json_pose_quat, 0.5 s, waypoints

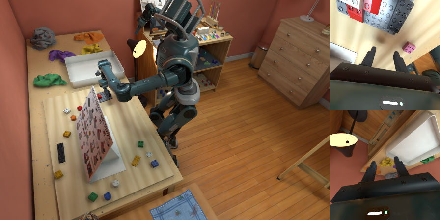R 309 -413 288, 47 -12 -88, 25 97 0, 50. L 456 104 83, -13 15 -98, -75 -66 0, 50. Base. Camera 201 1192 1037, -8 -70 -71, -100 3 7
{"right": {"position": [0.309, -0.413, 0.288], "rotation": [0.247, 0.123, 0.961, -0.029], "gripper": 0.050}, "left": {"position": [0.456, 0.104, 0.083], "rotation": [0.041, -0.908, 0.408, 0.090], "gripper": 0.050}, "base": [0.000, 0.000, 0.000]}

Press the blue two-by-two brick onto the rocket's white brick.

{"left": {"position": [0.354, 0.266, 0.082], "rotation": [0.011, -0.982, 0.177, 0.068]}}
